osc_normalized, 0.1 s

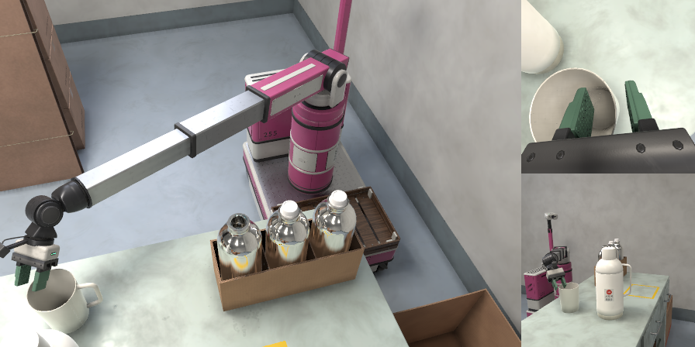R 665 -1054 964, 63 -38 -68, -54 -84 -4, 41. Camera 1358 -646 1997, -65 18 -74, 26 97 0

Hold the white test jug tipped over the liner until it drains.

[-0.031, 0.018, 0.106, 0.000, 0.000, 0.000, -0.73]
